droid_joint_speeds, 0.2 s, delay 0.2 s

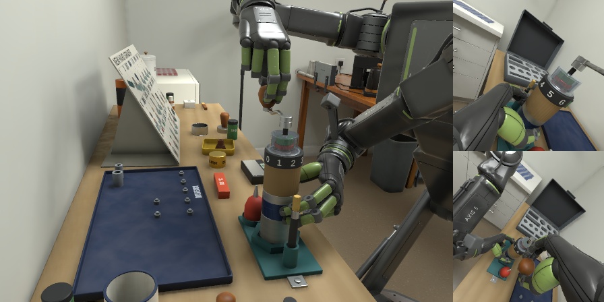R joints 99 38 -82 95 104 -66 -11, 492 -63 238, 1 -1 -100, 36 93 -1, 27, tips 15 26 124, 24 67 125, 6 68 125, -10 43 56, -22 42 51. L joints 90 -1 -127 102 31 -109 -144, 520 24 75, 90 -23 -38, -25 -97 0, 47, tips 15 -16 124, 23 -78 125, 6 -79 125, -10 -43 56, -22 -42 50. Torso joints 366. Base. Camera 859 405 350, -49 -80 -35, -86 51 3

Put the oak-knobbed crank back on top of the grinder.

[-0.03, 0.01, -0.01, 0.03, -0.03, 0.03, 0.01, 0.87, 0.000, 0.000, 0.000, 0.000, 0.000, 0.000, 0.000, 0.000, 0.000, 0.000, 0.000, 0.000, 0.000, 0.000, 0.000, 0.00, 0.00, 0.00, 0.00, 0.00, 0.00, 0.00, 0.66, 0.000, 0.000, 0.000, 0.000, 0.000, 0.000, 0.000, 0.000, 0.000, 0.000, 0.000, 0.000, 0.000, 0.000, 0.000, 0.000, 0.000, 0.000, 0.00]
